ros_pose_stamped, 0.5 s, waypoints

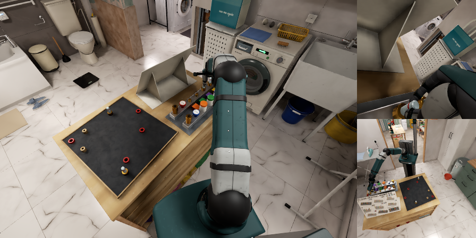R 740 -265 104, 0 0 -100, 92 -38 0, 3, tips 14 34 124, 17 58 125, 6 45 69. Base. Head -18 52. Camera 12 149 778, 59 -19 -79, -31 -95 0
pose: {position: {x: 0.7403, y: -0.2645, z: 0.1043}, orientation: {x: 0.831, y: 0.556, z: 0.001, w: 0.000}}
gripper: {position: 0.0030}
thumb: {thumb_x: 0.0139, thumb_y: 0.0336, thumb_z: 0.1236}
index: {index_x: 0.0174, index_y: 0.0583, index_z: 0.1253}
middle: {middle_x: 0.0065, middle_y: 0.0449, middle_z: 0.0694}
base: {forward: 0.0000, left: 0.0000, turn_left: 0.000}
head: {pan: -0.317, tilt: 0.904}

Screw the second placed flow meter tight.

pose: {position: {x: 0.7394, y: -0.2651, z: 0.1041}, orientation: {x: 0.832, y: 0.555, z: 0.000, w: 0.000}}
gripper: {position: 0.0086}
thumb: {thumb_x: 0.0072, thumb_y: 0.0311, thumb_z: 0.1236}
index: {index_x: 0.0240, index_y: 0.0612, index_z: 0.1254}
middle: {middle_x: 0.0065, middle_y: 0.0448, middle_z: 0.0690}
